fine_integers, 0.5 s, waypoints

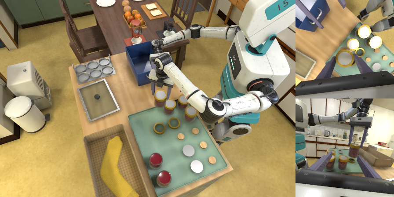R 507 -10 183, -28 96 -9, 96 28 0, 104. L 528 161 206, -1 -1 -100, -96 27 1, 73. Base. Camera 553 795 1068, 4 -57 -82, -100 -8 0
50722,-1036,18257,-10516,-14015,-9654,10416,52837,16133,20612,18831,-24943,56,7305,0,0,0

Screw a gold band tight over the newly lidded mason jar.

50695,-1042,18245,-10509,-14018,-9651,10416,54740,18256,10434,20959,-23290,68,6419,-1,2,-2
